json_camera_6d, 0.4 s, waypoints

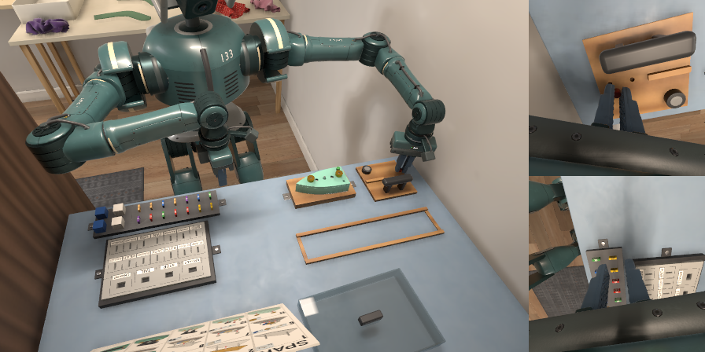R -112 3 793, -1 66 75, 35 70 -62, 23. L 422 -25 951, 0 67 75, -98 -17 14, 9. Base. Camera 743, 0 -67 -74
{"right": {"position": [-0.112, 0.003, 0.793], "rotation": [0.935, -0.260, 0.240, 0.354, 0.700, -0.620], "gripper": 0.023}, "left": {"position": [0.422, -0.025, 0.951], "rotation": [-0.220, 0.727, -0.651, -0.975, -0.166, 0.145], "gripper": 0.009}, "base": [0.000, 0.000, 0.000]}

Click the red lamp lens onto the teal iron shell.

{"right": {"position": [-0.112, 0.003, 0.793], "rotation": [0.935, -0.261, 0.240, 0.354, 0.700, -0.620], "gripper": 0.023}, "left": {"position": [0.304, -0.030, 0.891], "rotation": [0.260, 0.721, -0.643, -0.966, 0.193, -0.174], "gripper": 0.000}, "base": [0.000, 0.000, 0.000]}
